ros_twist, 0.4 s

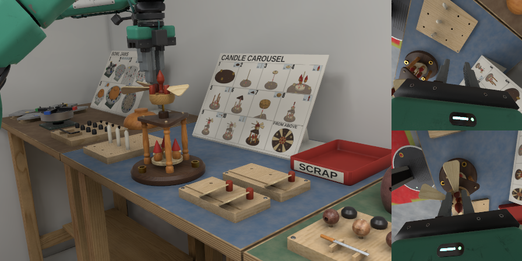R 547 9 246, 0 2 -100, 100 0 0, 22. L 652 209 251, 0 0 -100, 94 35 0, 32. Base. Camera -12 -865 362, 59 77 -24, 78 -62 -6

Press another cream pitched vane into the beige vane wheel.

right_twist: {linear: {x: -0.061, y: -0.090, z: 0.128}, angular: {x: 0.00, y: 0.00, z: 0.54}}
right_gripper: {position: 0.022}
left_twist: {linear: {x: 0.000, y: 0.001, z: 0.000}, angular: {x: 0.00, y: 0.00, z: 0.00}}
left_gripper: {position: 0.032}
cmd_vel: {linear: {x: 0.000, y: 0.000}, angular: {z: 0.000}}
